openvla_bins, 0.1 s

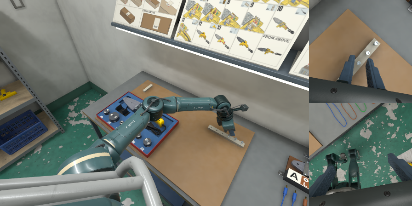R 334 356 195, 4 71 71, 46 61 -64, 110. L 393 143 798, 50 67 55, -18 70 -69, 24. Base. Camera 1561, -4 -71 -71

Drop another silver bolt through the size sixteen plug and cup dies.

128 128 128 128 128 128 255 128 130 130 128 128 128 57 128 128 128
